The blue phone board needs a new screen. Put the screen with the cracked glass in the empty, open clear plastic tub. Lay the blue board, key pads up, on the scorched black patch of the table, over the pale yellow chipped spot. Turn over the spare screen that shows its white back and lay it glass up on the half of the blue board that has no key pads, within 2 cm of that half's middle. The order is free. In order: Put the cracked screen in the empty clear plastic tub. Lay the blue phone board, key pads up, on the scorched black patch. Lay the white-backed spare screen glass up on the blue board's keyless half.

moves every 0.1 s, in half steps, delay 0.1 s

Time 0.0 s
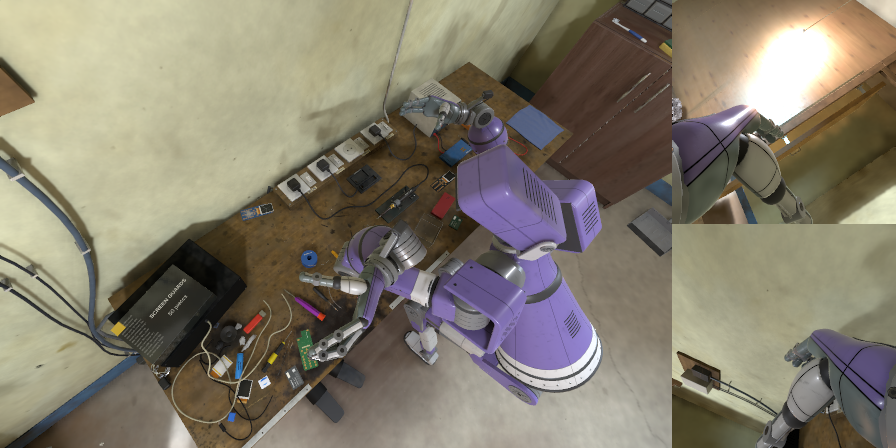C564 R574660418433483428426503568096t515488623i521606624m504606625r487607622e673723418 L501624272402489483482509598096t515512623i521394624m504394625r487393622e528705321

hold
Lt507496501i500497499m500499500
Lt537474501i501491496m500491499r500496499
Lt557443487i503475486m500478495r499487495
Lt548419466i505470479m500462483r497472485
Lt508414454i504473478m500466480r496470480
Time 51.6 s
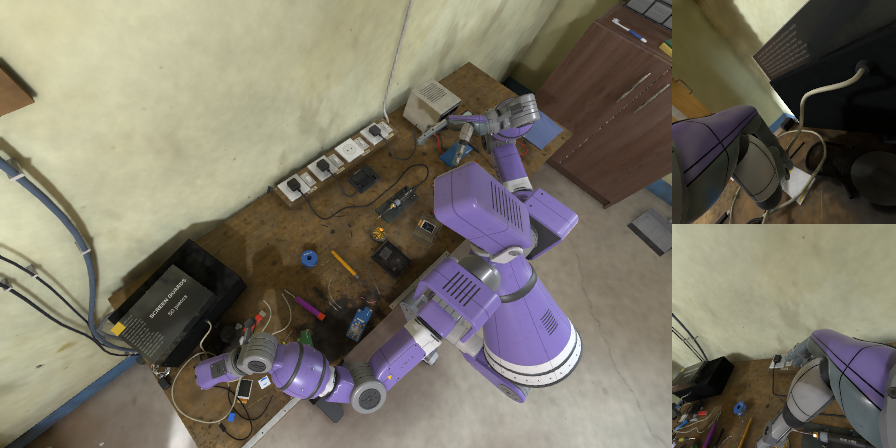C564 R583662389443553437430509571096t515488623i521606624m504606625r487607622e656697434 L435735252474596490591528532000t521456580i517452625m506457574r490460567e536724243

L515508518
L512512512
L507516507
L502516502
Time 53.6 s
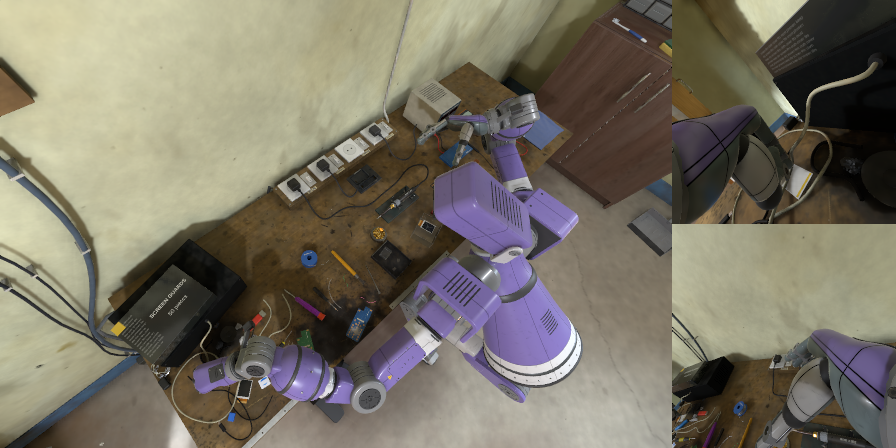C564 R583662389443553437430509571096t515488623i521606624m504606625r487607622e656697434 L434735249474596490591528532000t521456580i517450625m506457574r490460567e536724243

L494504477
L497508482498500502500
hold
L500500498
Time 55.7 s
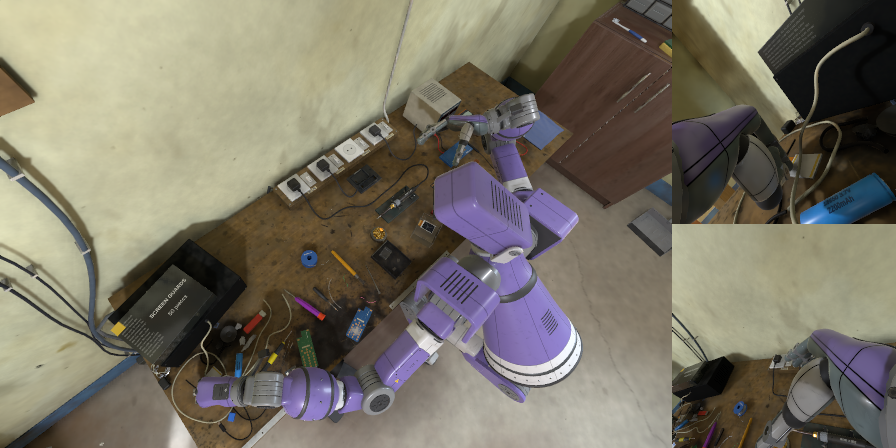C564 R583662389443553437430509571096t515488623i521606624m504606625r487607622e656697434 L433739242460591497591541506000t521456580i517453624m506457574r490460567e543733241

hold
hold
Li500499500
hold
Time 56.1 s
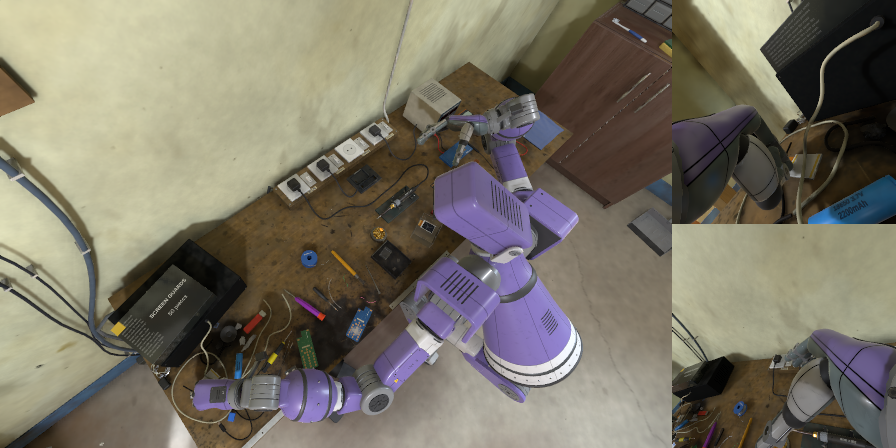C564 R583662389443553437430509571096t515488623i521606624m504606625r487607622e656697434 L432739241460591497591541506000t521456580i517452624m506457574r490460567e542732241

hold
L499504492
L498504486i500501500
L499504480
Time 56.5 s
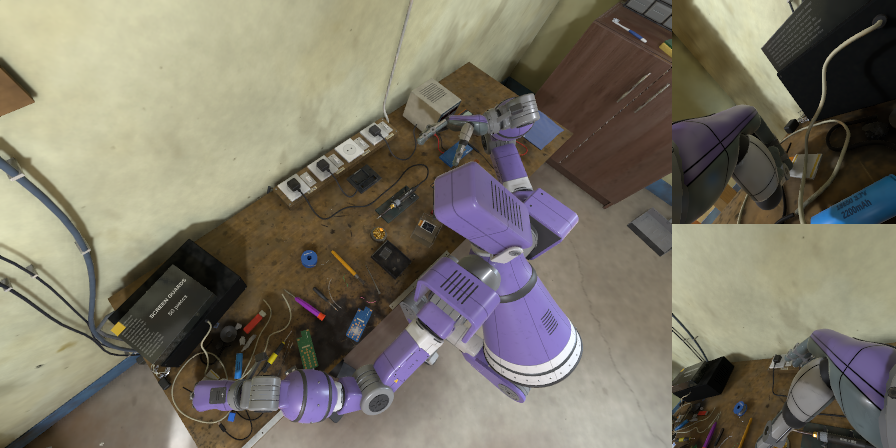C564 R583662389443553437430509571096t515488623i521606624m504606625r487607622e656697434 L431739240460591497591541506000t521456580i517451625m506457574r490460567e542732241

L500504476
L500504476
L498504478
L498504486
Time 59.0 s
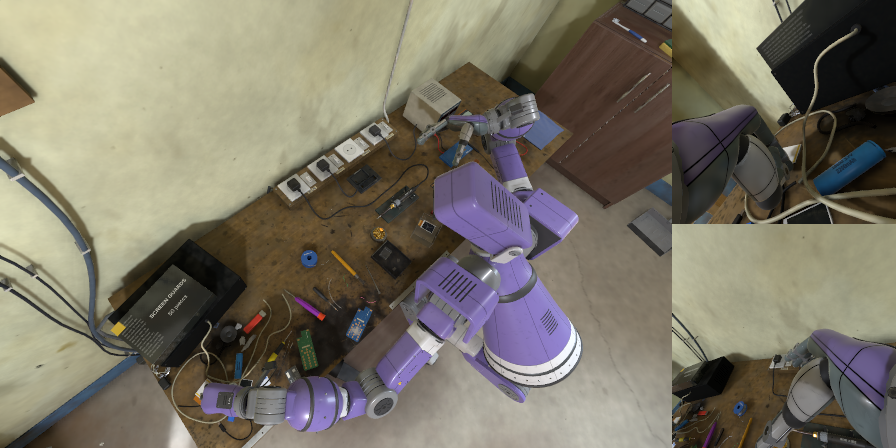C564 R583662389443553437430509571096t515488623i521606624m504606625r487607622e656697434 L438739240466594501594534496000t521456580i517453624m506457574r490460567e544732239

L486500512
L488500510
L491500508
L495500505
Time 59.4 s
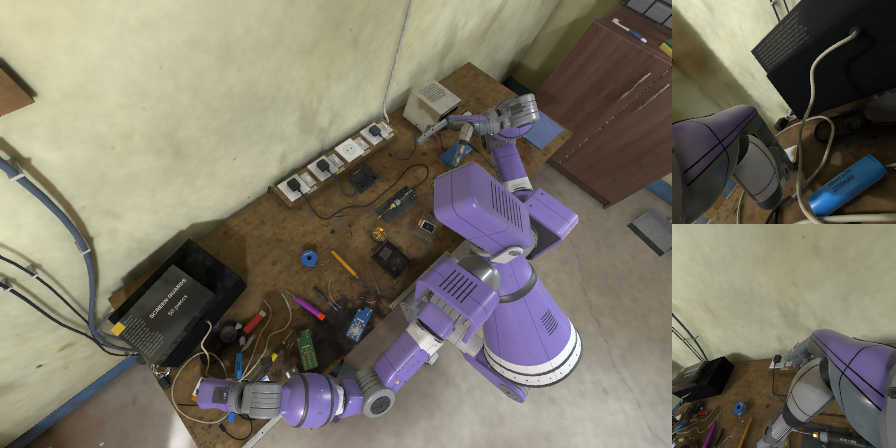C564 R583662389443553437430509571096t515488623i521606624m504606625r487607622e656697434 L435739243466594501594534496000t521456580i517453624m506457574r490460567e542731240

L498498500
L502494498
L502484498
L500478498
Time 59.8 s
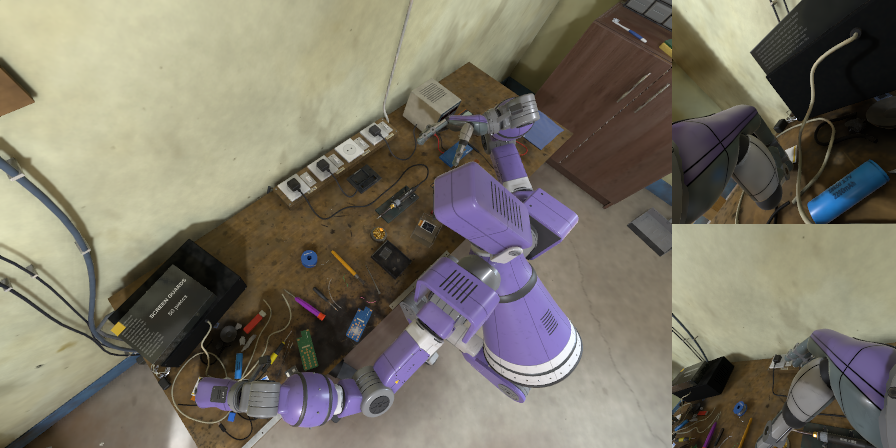C564 R583662389443553437430509571096t515488623i521606624m504606625r487607622e656697434 L435738243466594501594534496000t521456580i517453624m506457574r490460567e542730240

L495478497497506496500
L491480497496510490500
L488478500494514487500
L484476503494516487500
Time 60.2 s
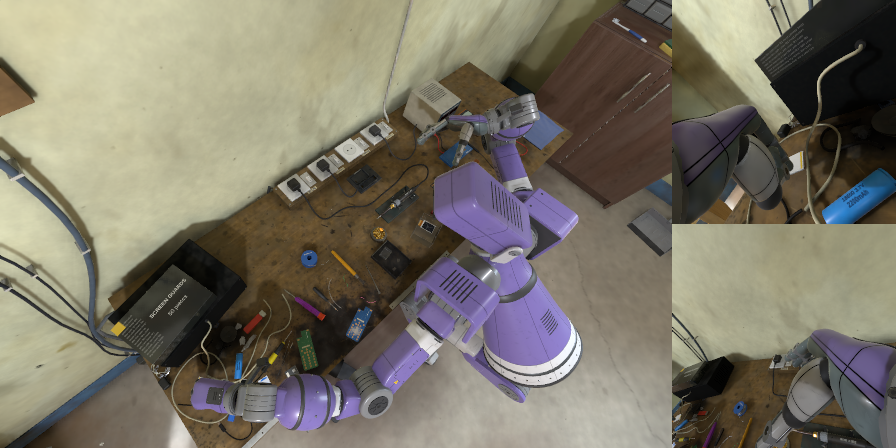C564 R583662389443553437430509571096t515488623i521606624m504606625r487607622e656697434 L434734242469595501595531492000t521456580i517453624m506457574r490460567e539725240

L484476501494514487500
L486476500494514489500
L488480500494512491500
L492486499497510492500
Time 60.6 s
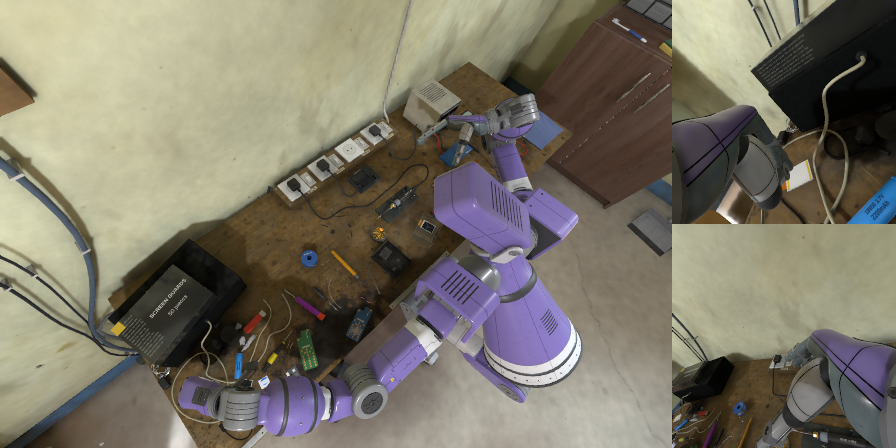C564 R583662389443553437430509571096t515488623i521606624m504606625r487607622e656697434 L431729242479598500596521481000t521456580i517453624m506457574r490460567e533712242

L496490499
L498496500500502498500
hold
hold
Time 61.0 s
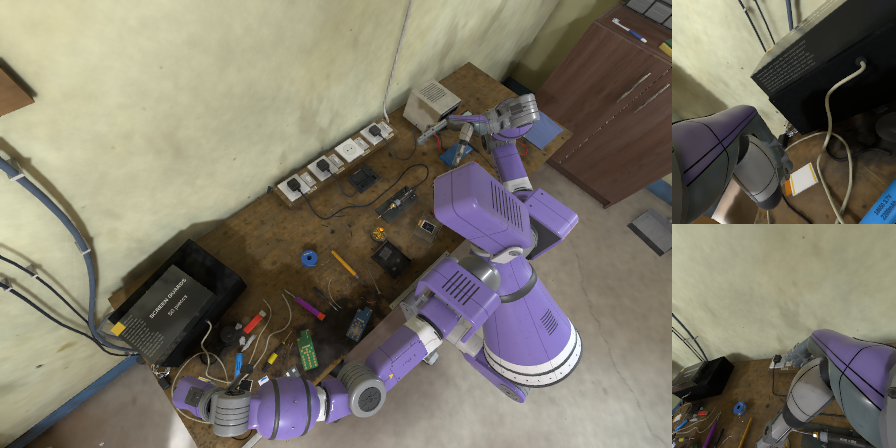C564 R583662389443553437430509571096t515488623i521606624m504606625r487607622e656697434 L430727242482598499596517476000t521456580i517453624m506457574r490460567e531705243

Li500499500
Lt500499508i499491503
Lt498508529i497472504
Lt496532542i498455502
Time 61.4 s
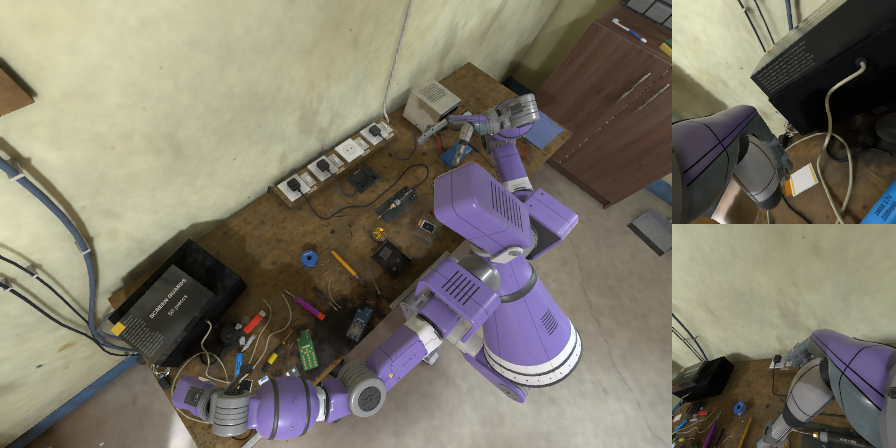C564 R583662389443553437430509571096t515488623i521606624m504606625r487607622e656697434 L430727242483598499596517476000t521456582i517450625m506457574r490460567e531705243

Lt495551532i499454497
Lt497544513i501470495
Lt498526499
Lt499511498
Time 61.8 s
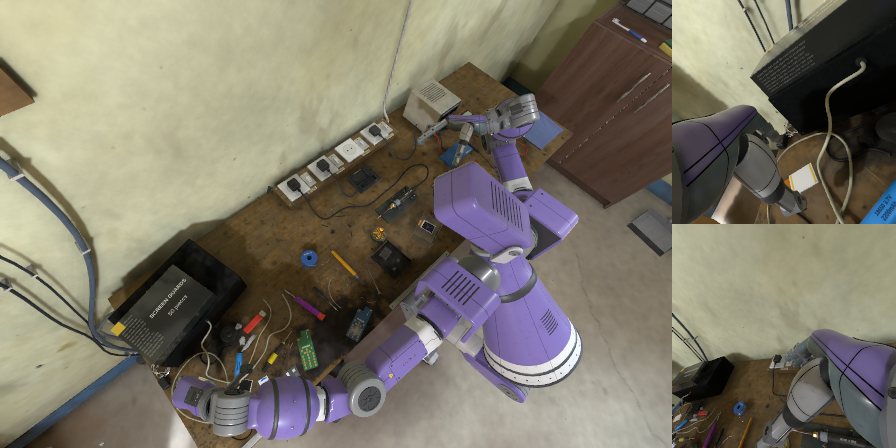C564 R583662389443553437430509571096t515488623i521606624m504606625r487607622e656697434 L430727242483598499596517476059t516501625i515399625m506456574r490460567e531705243

Li500498499
Lt500499500i499501500
L500502500t500488501i499506501
L498506500498500498500t501485501i500509501
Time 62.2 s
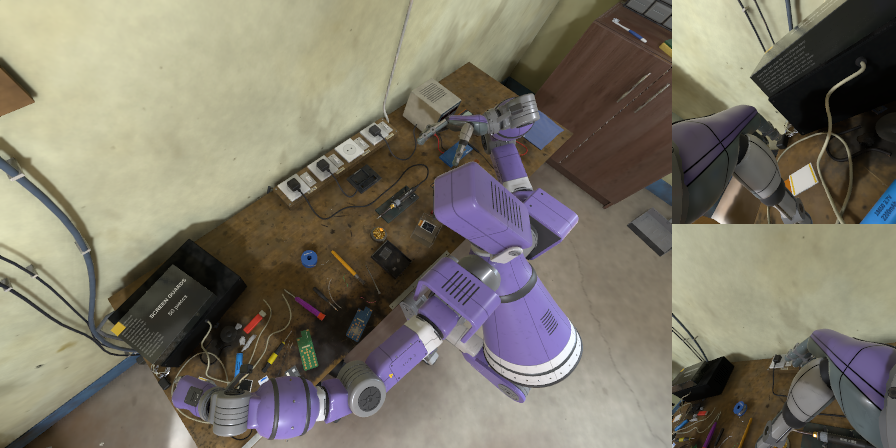C564 R583662389443553437430509571096t515488623i521606624m504606625r487607622e656697434 L430727242483598499596517476069t515512623i515398625m506456574r490460567e531705243

L496508501497502496500t500486497i500508500
L496508501497502494500t500488490i500503498
L496508503495502495500t500488483i500501497
L494510503495502495500t501491486i500505490
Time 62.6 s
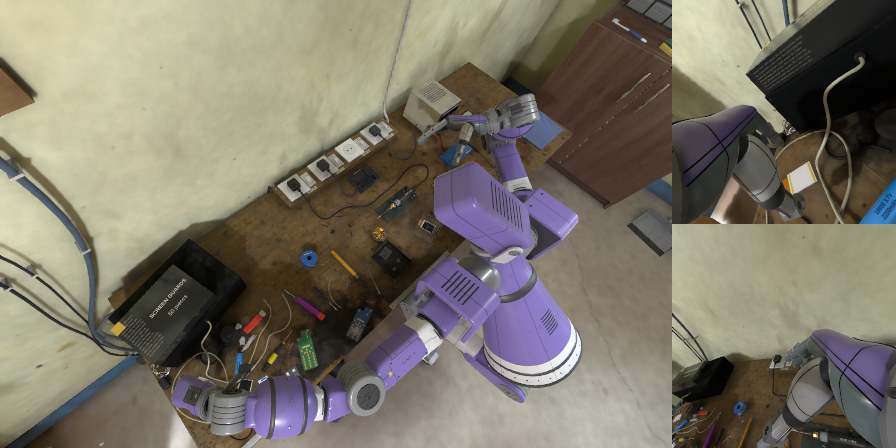C564 R583662389443553437430509571096t515488623i521606624m504606625r487607622e656697434 L430729242485599497596514475044t515492620i515411627m506456574r490460567e530702244

L494510503497502494500i501511483
L496510501497502494500t500496498i501510485
L496510501497502494500t500497499i500502499r500500499
L494508501497502496500t501489498i501508501m500500498r500500497
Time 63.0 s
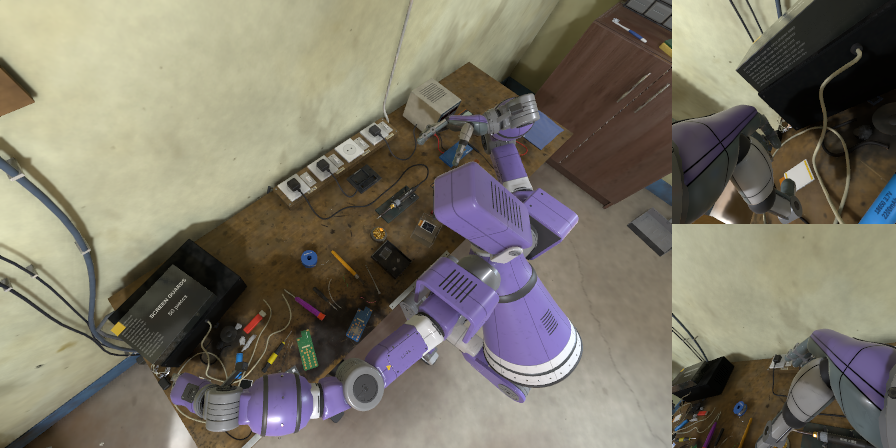C564 R583662389443553437430509571096t515488623i521606624m504606625r487607622e656697434 L429731243489599495596509473029t516483607i516422610m506456574r490460567e529696246

L496508501497502496500t500499500i500501499m499500500r501500500
L496508501497502494500t500495499i501507495m500500499r500500499
L496508503497502494500t501489497i502512494m500500497r500500497
L496508503495502497500t502482494i504520489r500500497
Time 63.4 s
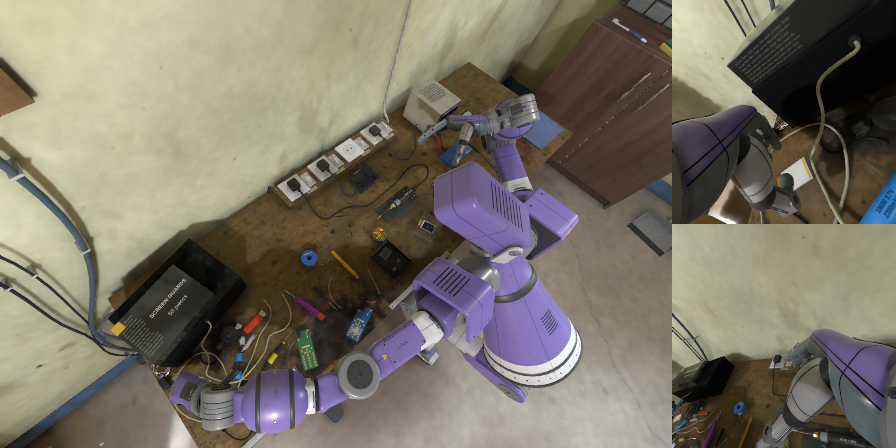C564 R583662388443553437430509571096t515488623i521606624m504606625r487607622e656697434 L428733243493599493596505471021t516477606i516426610m506457574r490460565e526691251

L496506501t500508502i499494500m500500502r500500502
L496506501497500496500m500500502
L496504503m500500502
Lm500500501
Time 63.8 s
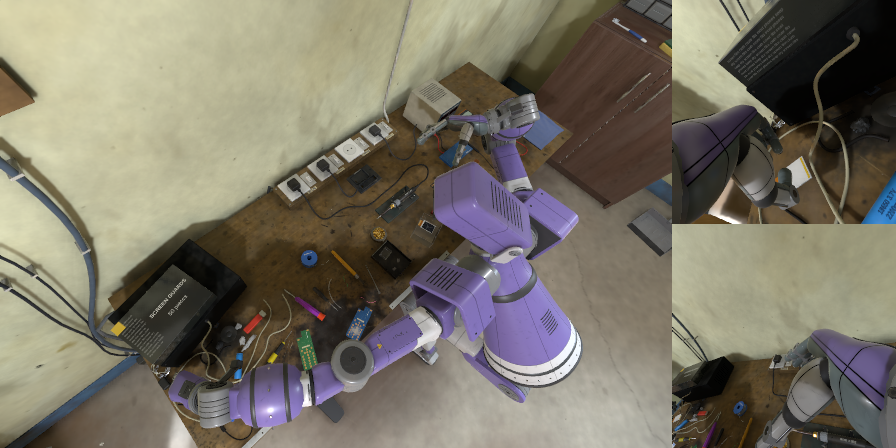C564 R583662388443553437430509571096t515488623i521606624m504606625r487607622e656697434 L427734243495599490595502470018t517476606i517429607m506457573r490460565e523690256

hold
hold
L500502500
L502512500
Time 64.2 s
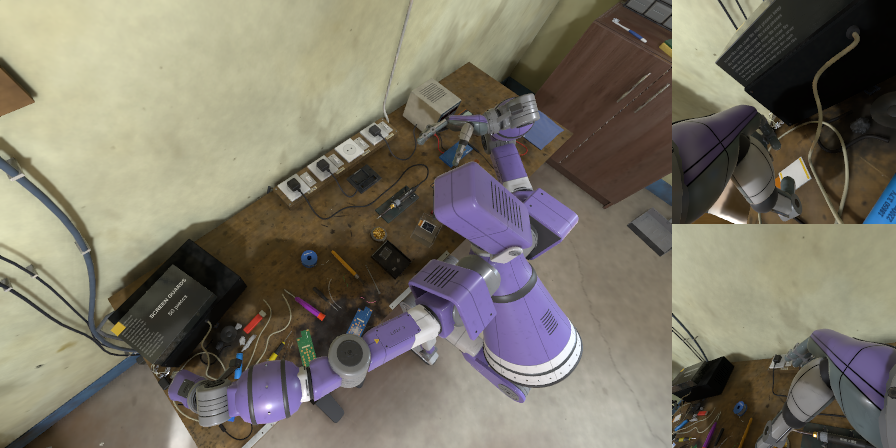C564 R583662389443553437430509571096t515488623i521606624m504606625r487607622e656697434 L427735243496599490595501470025t517481607i516425608m506457574r490460566e522690257

L502522500
L502526500
L502522500
L500520500502500502500
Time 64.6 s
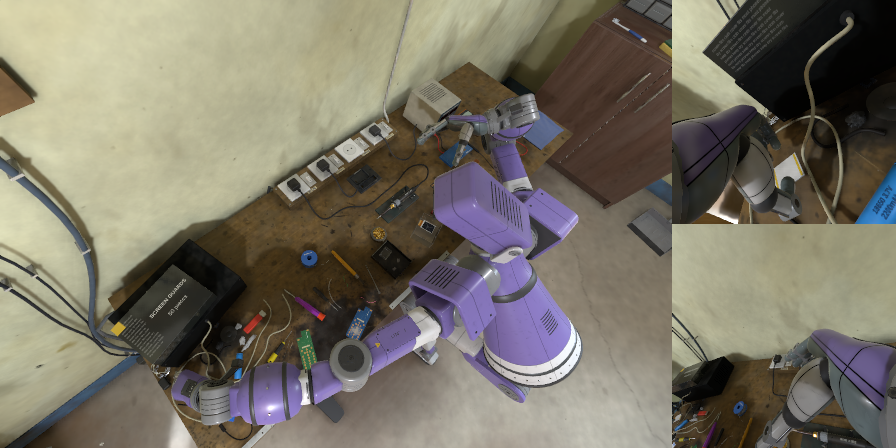C564 R583662389443553437430509571096t515488623i521606624m504606625r487607622e656697434 L427739243496599490596501470025t517481607i516425608m506457574r490460566e523692255

L500518500
L500516500
L500512500
L500508500
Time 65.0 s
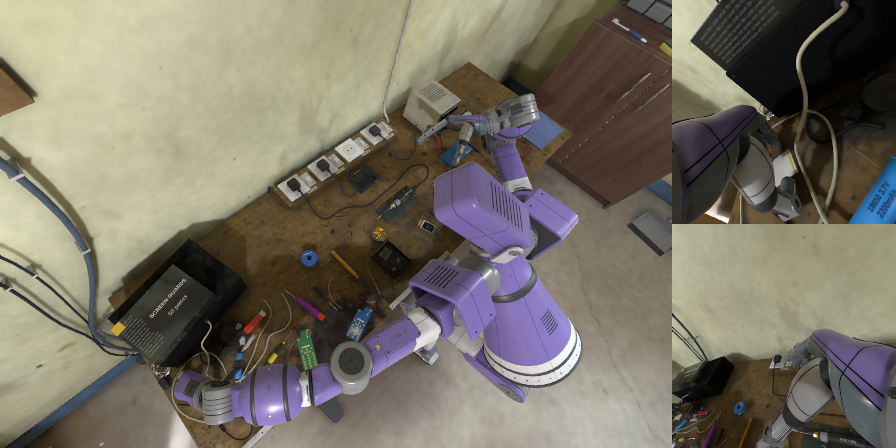C564 R583662389443553437430509571096t515488623i521606624m504606625r487607622e656697434 L427742243495599491595502470025t517481607i516425608m506457574r490460566e524693253

hold
hold
Lt500495500i500505500
hold
Li501505500
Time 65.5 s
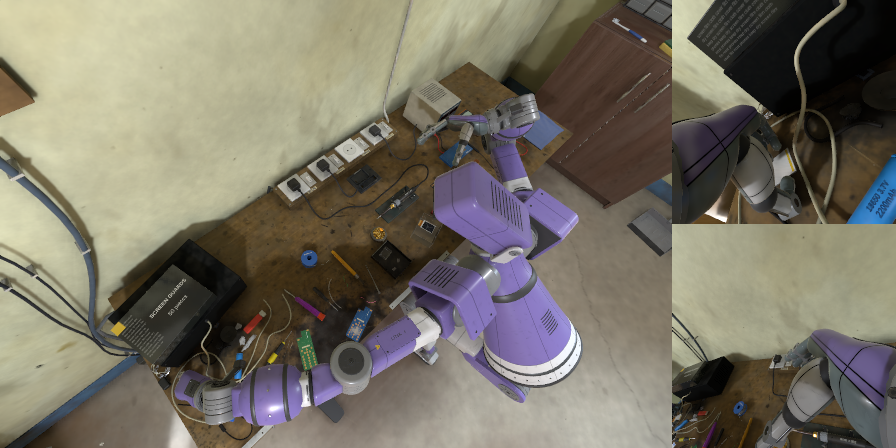C564 R583662389443553437430509571096t515488623i521606624m504606625r487607622e656697434 L427743243495599491595502470022t516479607i517428608m506457574r490460566e524693253

Li501505500
Li501505500
Li500502500
Lt500499499
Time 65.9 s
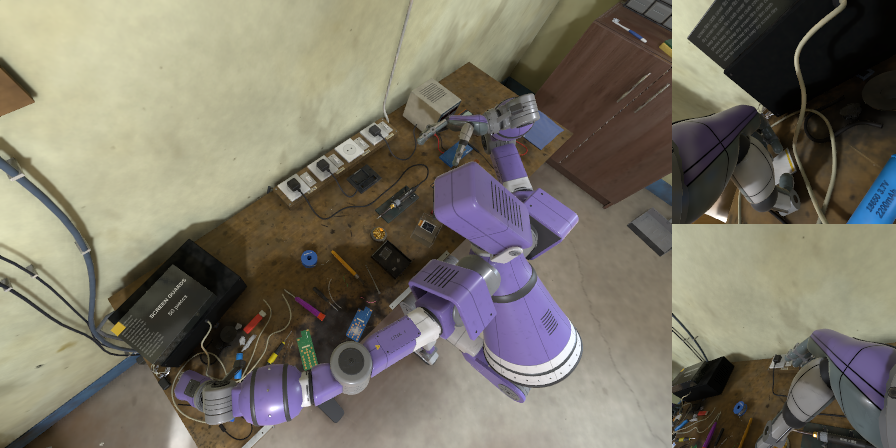C564 R583662389443553437430509571096t515488623i521606624m504606625r487607622e656697434 L427743244495599491595502470017t516477607i517432608m506457574r490460566e524693253

Lt500496498i500503498m500500497r500500497
Li501504498
Lt501495498i501506498m500500497r500500497
Lm500500497r500500497
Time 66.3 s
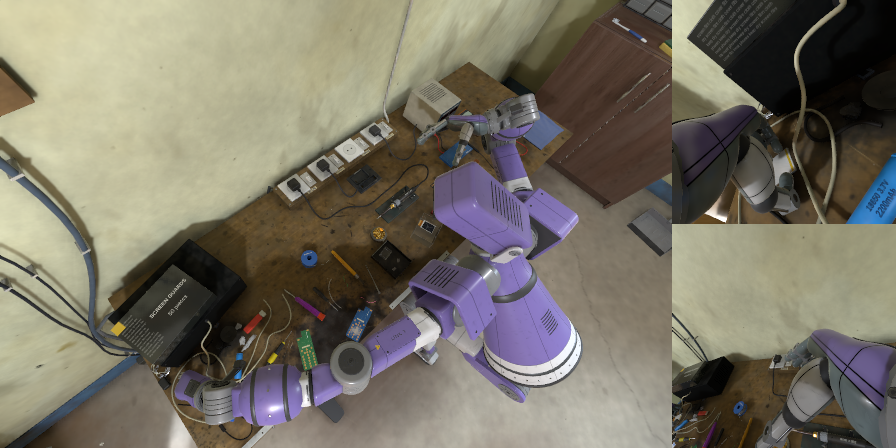C564 R583662389443553437430509571096t515488623i521606624m504606625r487607622e656697434 L428743243495599491595502470017t517476607i517432607m506457571r490460563e524694253

Lm500500497
Lm500500497r500500497
L500500500
L500498500m500500497r500499497
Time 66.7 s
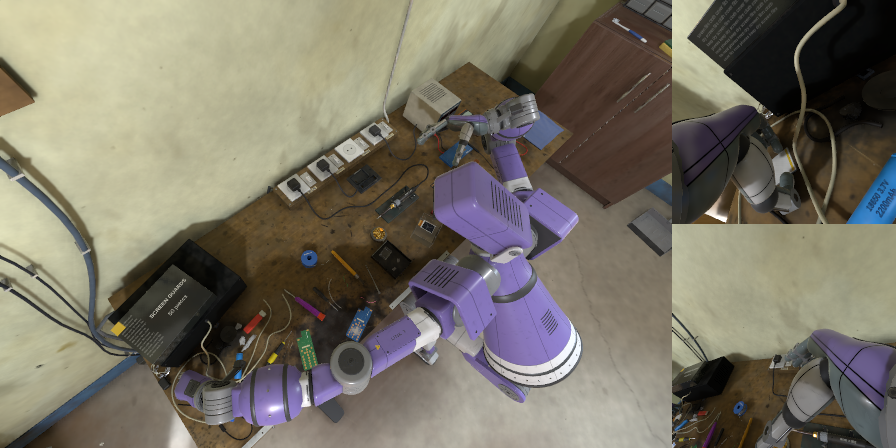C564 R583662389443553437430509571096t515488623i521606624m504606625r487607622e656697434 L427743243495599491595502470017t517476607i517432608m506456568r490459560e524694253

L500496500
L500494500t499496498m500500497r500499498
L500492500
L500488500
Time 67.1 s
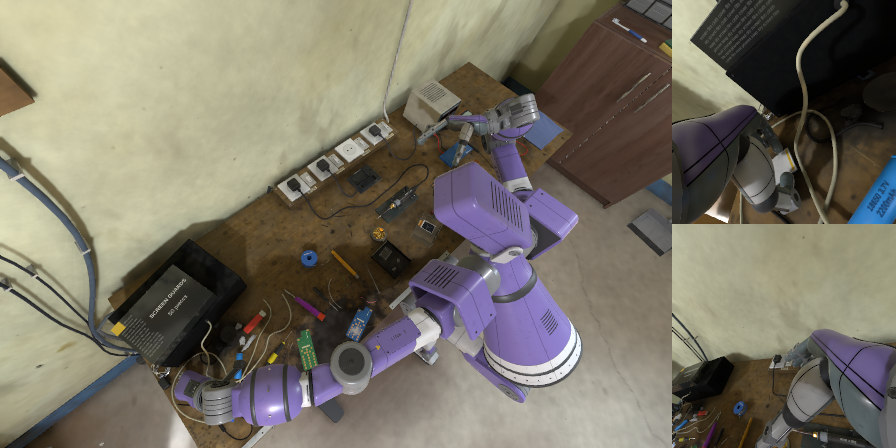C564 R583662389443553437430509571096t515488623i521606624m504606625r487607622e656697434 L428742243495599491595502470017t517476607i517432608m506456564r490458557e524693253

L500480500m500499499r500499499
L502472500498500502500
L509466503497502505500
L513464506497502509500
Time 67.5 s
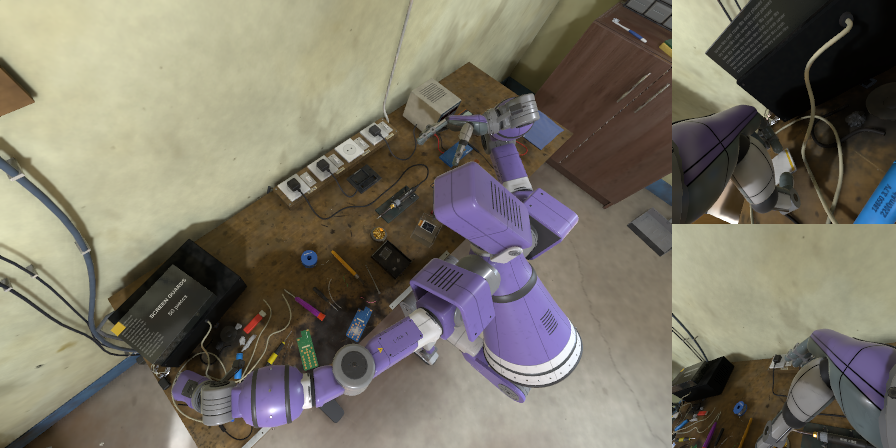C564 R583662389443553437430509571096t515488623i521606624m504606625r487607622e656697434 L428737243494599490595503470017t517476607i517432608m506456563r490457556e525692252

L513462506498500511500
L520458511496500513500e523574470
L535452512493500519500e528592473
L548448508492498524500
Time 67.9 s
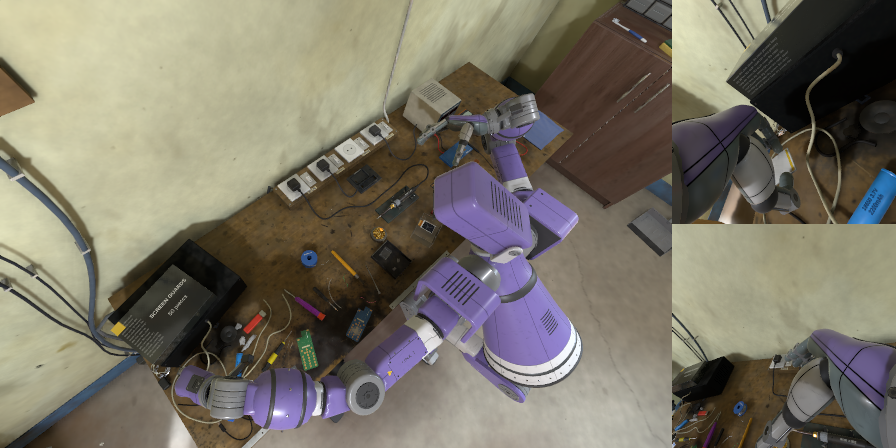C564 R583662389443553437430509571096t515488623i521606624m504606625r487607622e656697434 L431729246485598488595510469017t517476607i517432608m506455563r490457556e530703244

L554448507492498526500
L550454510494500523500
L542464509493500519500
L532474509494500513500
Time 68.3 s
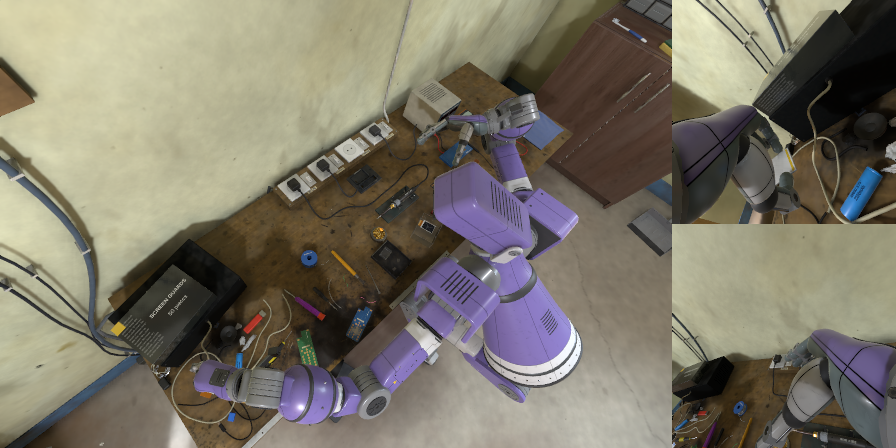C564 R583662389443553437430509571096t515488623i521606624m504606625r487607622e656697434 L441718248467593483591527469017t517476607i517432608m506455563r490457556e537721240

L519486505
hold
hold
hold
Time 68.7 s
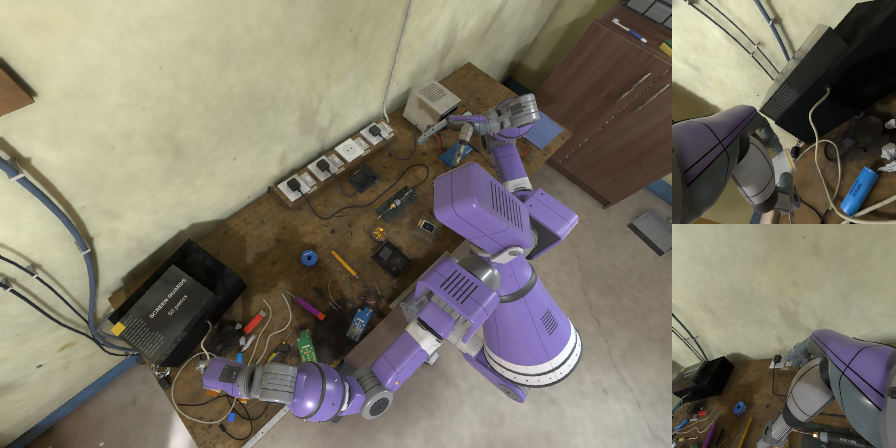C564 R583662389443553437430509571096t515488623i521606624m504606625r487607622e656697434 L445715248463591481590530469017t517476607i517432608m506455563r490457556e540725240

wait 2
R500494500e504492499 L500494500e500496502
R502484498e506482497 L500484500e500488502
R502472498e507472495 L500472500500500502500e502476500
R502464498e509464492 L502464500e504464497
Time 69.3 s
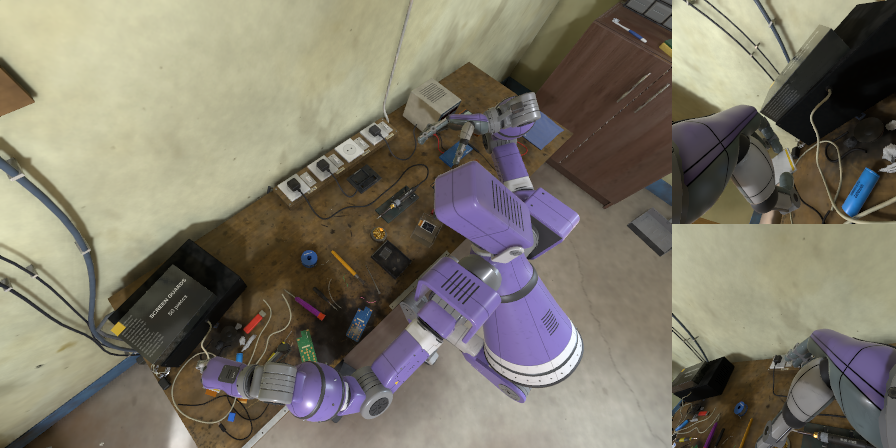C564 R583660388443553437430509571096t515488623i521606624m504606625r487607622e656695434 L445714248464591481590530469017t517476607i517432608m506455563r490457556e539723240

R502456498502500500500e511456490 L502456500e503454495
R502446498e508448488 L500448498e501446496
R502438500e506444489 L500438498e499440496
R500446500e508450488 L502446500e501444494
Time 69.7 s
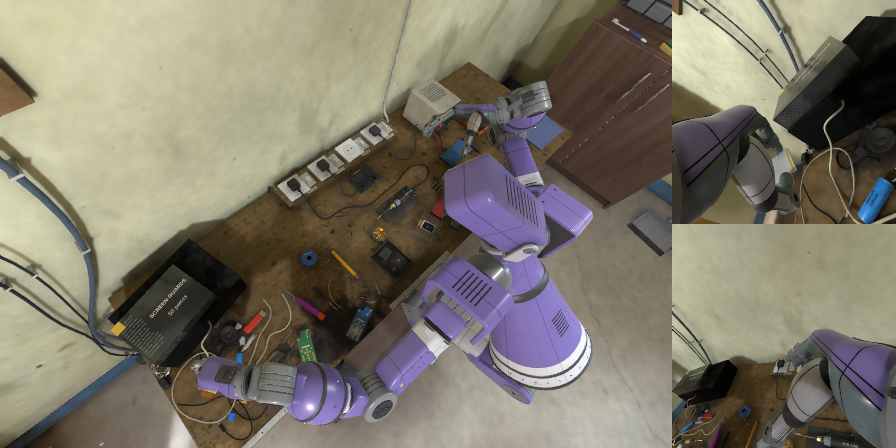C564 R584650388443553437430509571096t515488623i521606624m504606625r487607622e658685432 L445704248463591481590530469017t517476607i517432608m506455563r490457556e540714239

R500456500500500502500e511458490 L502456500e505452493
R500458500e509462490 L500460500e503454495
R500460500e509460490 L498458500e503454495
R500464500e509462490 L500460500e503456495
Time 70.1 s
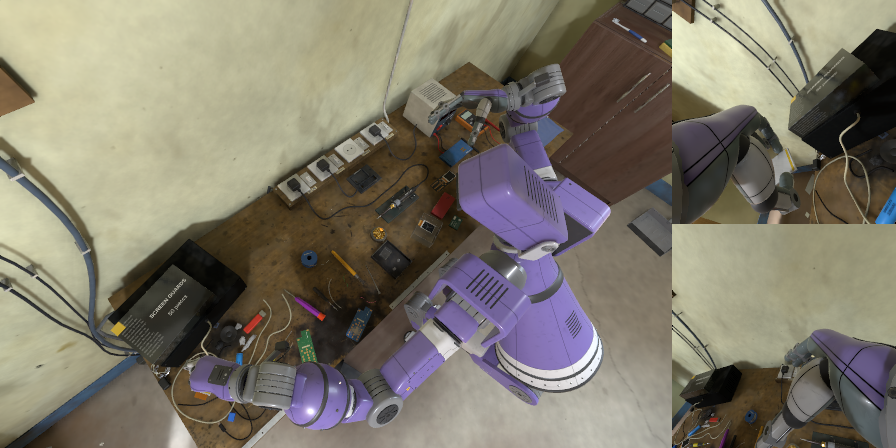C564 R584639388443553437429508570096t515488623i521606624m504606625r487607622e660675430 L445693248463591481590530469017t517476607i517432608m506455563r490457556e540702238

R500464500e509462490 L500462500e505458495
R500462500e507462491 L500462500502500502500e505458495
R500460500e507460491 L500460500e503456495
R500460500e507460491 L500462500500500500500e504456497
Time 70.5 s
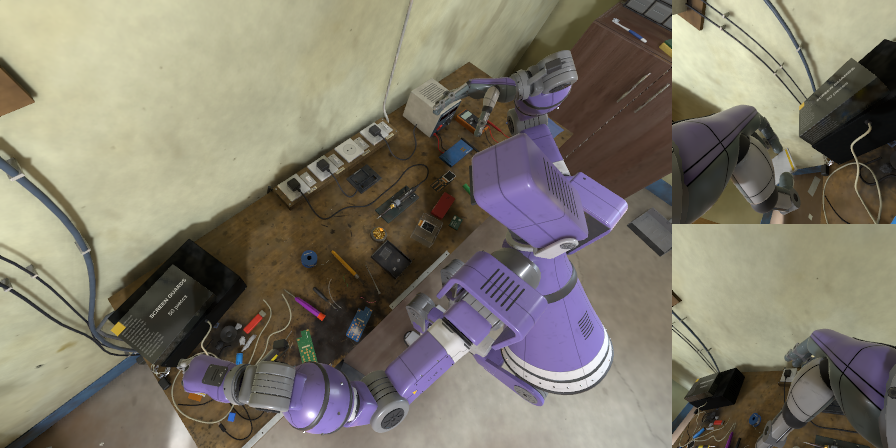C564 R584631388443553437430508571096t515488623i521606624m504606625r487607622e662667428 L445685248462591482590531469017t517476607i517432608m506455563r490457556e541693237

R500460500e507460491 L500460502e504452497
R500454500e507454491 L500454502e503448495
R500456502e505456491 L500456500e501450496
R498464502e505462493 L498464500e502456498
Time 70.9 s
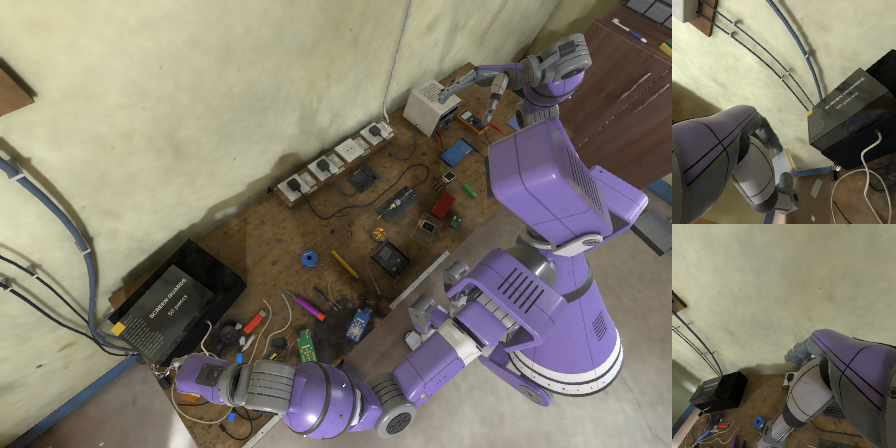C564 R584622388443553437429508570096t515488623i521606624m504606625r487607622e663658426 L445676248462591481590531469017t517476607i517432608m506455563r490457556e542683236

R498464500e505462493 L498464502e502458498
R498460500e503460493 L500460500e502456498
R500458502e501460492 L500458500e502454498
R500458502e501458492 L500458500e500452498
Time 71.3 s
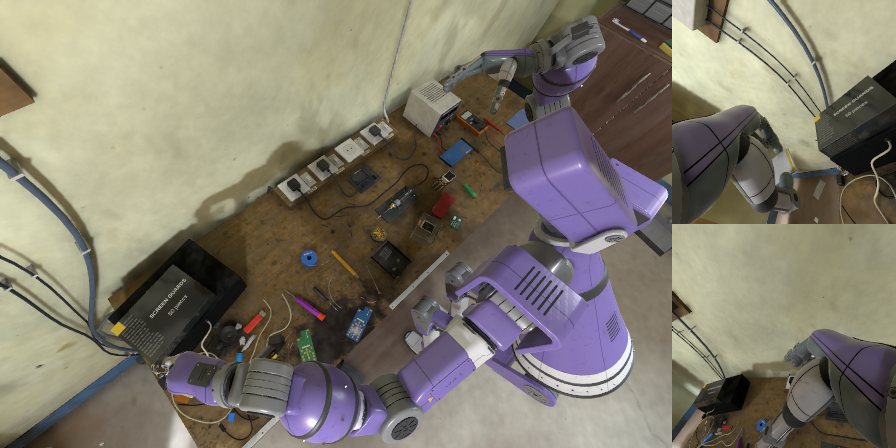C564 R584614388443553437430508571096t515488623i521606624m504606625r487607622e664650424 L445667248463591481590531469017t517476607i517432608m506455563r490457556e542674235

R498462500e503460493 L500460502t498497499i501507497e500456500
R498468500500500498500e505464493 L500466500e502460500
R498478502e503476495 L498480500500500498500e502472500
R498488502 L498490500e500484502
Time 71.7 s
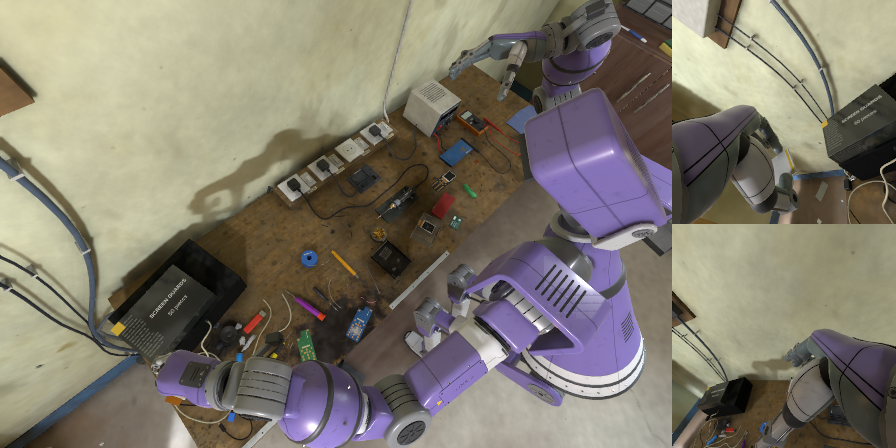C564 R583606388443553437430509570096t515488623i521606624m504606625r487607622e665641423 L445659248463591482590531469017t516476607i517432608m506455563r490457556e543664235

hold
hold
Lt501496498
hold
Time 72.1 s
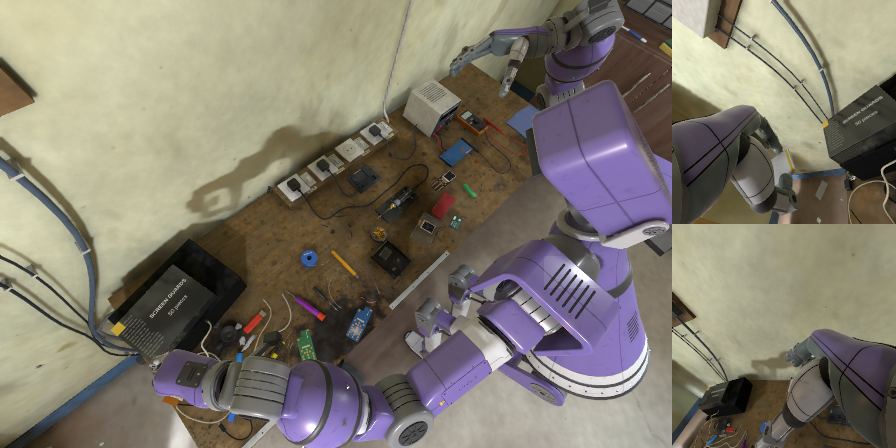C564 R583605389444553437430509570096t515488623i521606624m504606625r487607622e665640422 L444658248463591481590530469017t515476607i517432608m506455563r490457556e543662235

hold
Rm500499500
Ri498500500m500488501r500494501
Ri496500500m500457488r500467498
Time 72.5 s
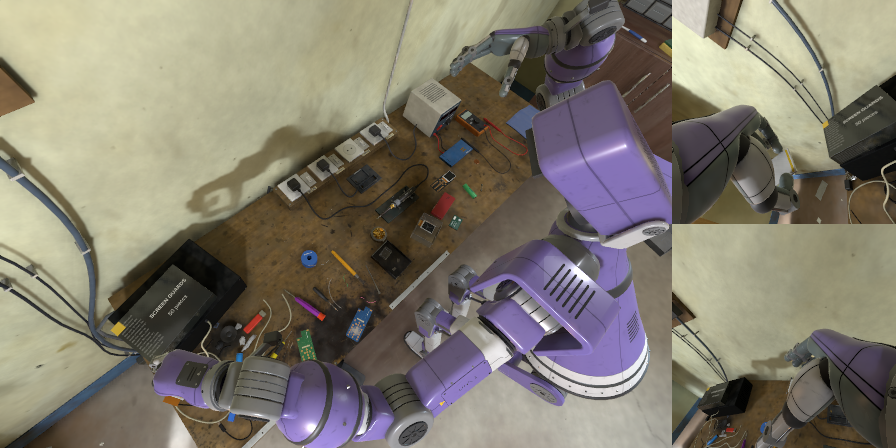C564 R583604389444553437430509571096t515488623i521606624m504606625r487607622e665640422 L444658248463591481590530469017t516476607i517432608m506455563r490457556e543662235

Ri495500500m501443464r502439474
R500500500m502459455r502447453
Ri498500500m502482467r504473452
Rm501496487r501494475
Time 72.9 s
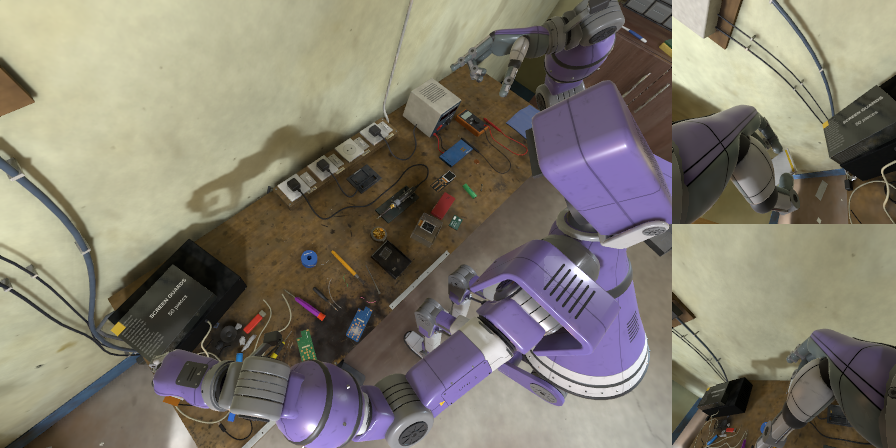C564 R583604389444553437430509571073t515488623i516604624m505548591r489546595e665640422 L444658248463591481590530469017t516476607i517432608m506455563r490457556e543662235

Rm500498493
Rr500500495
R498510500498500502500t500505501i500495501m500500497 L508500509502502498500
R492534501495502507500t500510502i500490502 L523502527509504492500
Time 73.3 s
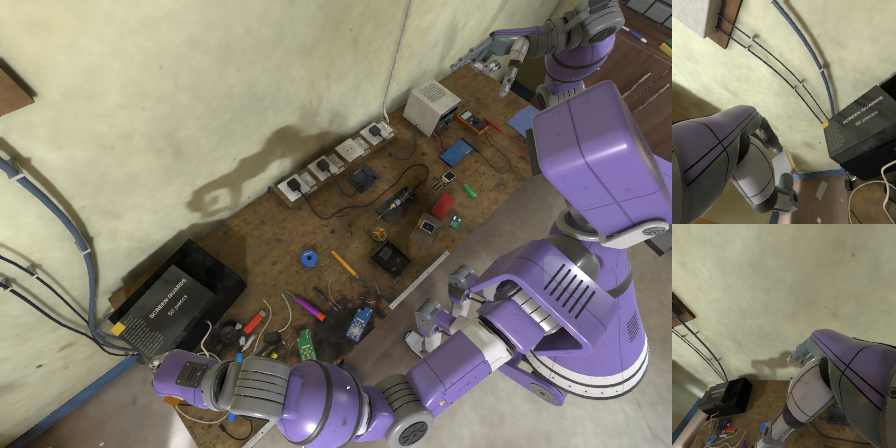C564 R583604389444553437430509571072t515488623i515606624m506543575r490540569e665640422 L444658248463591481590530469017t516476607i517432608m506455563r490457556e543662235

R486562502492502512500t500512501i500488501 L538504546516508485500
R484580503490502514500t500511499i500487494 L548506559521510480500
R480600503488504516500t500510494i500489491 L561508571527512477500
R474616502487504520500t500511488i501489484 L571508584530514473500
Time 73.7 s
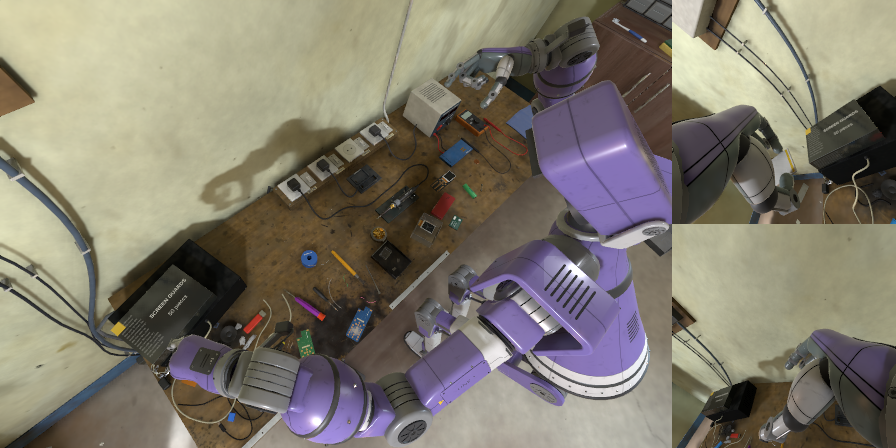C564 R580616389439546435430508571050t515501624i515590624m506544574r490540566e669653421 L452659258471595493591525467017t516476607i517432607m506455563r490457556e543664236

R472630503486504523500t500511484i500493489 L578510592534516470500
R470640503484504525500t500504491i500497493 L584512600537516467500
R468640503484504525500t500504494i500498498 L584514600537516465500
R468646501484504523500t500504499i501496499m500500499r500500499 L584516604537518465500
